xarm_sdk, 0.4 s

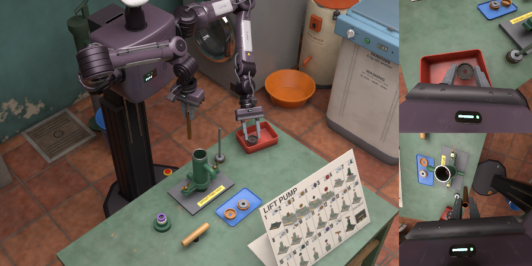R 346 -51 318, 0 -1 -100, -97 -23 0, 15. L 432 230 43, 56 -44 -70, -62 -78 0, 42. Base. Camera 1274 -976 1547, -48 51 -71, 74 67 -3
right.set_servo_cartesian([345.8, -50.5, 317.7, 180.0, -0.3, -76.8])
right.set_gripper_position(117)
left.set_servo_cartesian([432.4, 230.0, 43.3, -179.8, -45.7, -38.6])
left.set_gripper_position(328)
base.move(0.0, 0.0, 0.0)

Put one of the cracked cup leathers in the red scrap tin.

right.set_servo_cartesian([345.4, -50.8, 318.1, 180.0, -0.3, -76.9])
right.set_gripper_position(0)
left.set_servo_cartesian([432.0, 230.8, 27.0, -179.9, -45.7, -38.0])
left.set_gripper_position(444)
base.move(0.0, -0.1, 0.0)
